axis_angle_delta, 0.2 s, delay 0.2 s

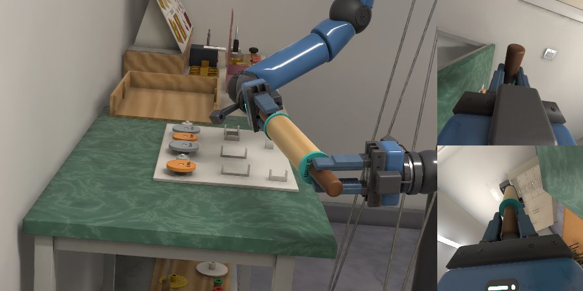R 453 -13 158, 30 95 -6, -29 3 -96, 36. L 537 254 140, 90 -43 -9, 11 4 99, 27. Base. Camera 1241 1092 476, -50 -82 -27, -86 50 9

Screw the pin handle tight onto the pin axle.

right position: 0.0 0.0 0.0; rotation: -0.28 -0.95 0.09 11.4; gripper: 3.7
left position: 0.0 0.0 0.1; rotation: -0.99 0.10 0.06 0.9; gripper: 0.0
base: 0.0 0.0 0.0
